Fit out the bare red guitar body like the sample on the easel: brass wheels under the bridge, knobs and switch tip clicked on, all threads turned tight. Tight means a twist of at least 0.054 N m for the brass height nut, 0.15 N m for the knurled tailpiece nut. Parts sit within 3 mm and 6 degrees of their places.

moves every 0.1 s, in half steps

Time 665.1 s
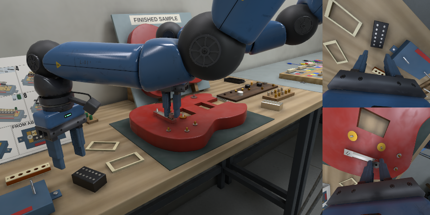C520 R506571415500600499588500453020e586509407 L445577367500600500450500413048e519513339

R500500500502608499500
R500500500500606500500
R500500500500606500500
R500500500500608500500
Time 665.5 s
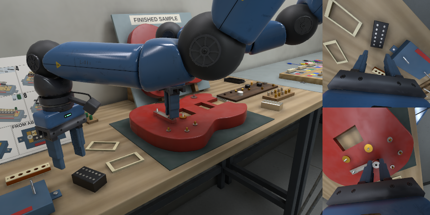C520 R506571415500600500526500404020e585509407 L445577367500600500450500413048e519513339

R500500500500608500500
R500500500500608500500
R500500500502606499500
R500500500502606499500
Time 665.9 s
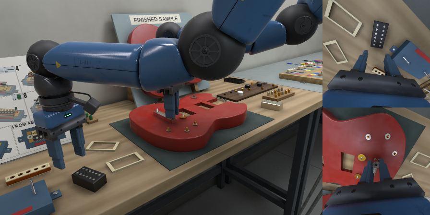C520 R506571415500600500448500415020e585509407 L445577367500600500450500413048e519513339

R500500500500608500500
R500500500500608500500
R500500500502606499500
R500500500502606499500
